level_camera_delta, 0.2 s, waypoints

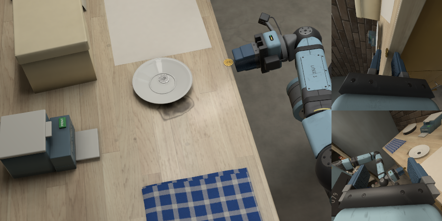R 137 635 1039, -20 7 -98, -89 40 21, 94. L 122 910 823, -98 16 -15, 16 99 2, 28. Camera 915, -6 80 59, 100 7 0

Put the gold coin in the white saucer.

R500500500 L492503499497500518486
